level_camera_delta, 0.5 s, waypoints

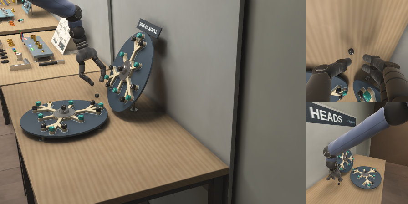R -307 732 2053, 33 92 -20, 90 -24 37, 30, tips 0 -27 177, 15 25 178, -15 26 178. Base. Camera 822, -1 39 92, 100 2 0

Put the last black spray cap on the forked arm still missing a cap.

R496523492524492536499t500499500i500500500m500500500 B500500499
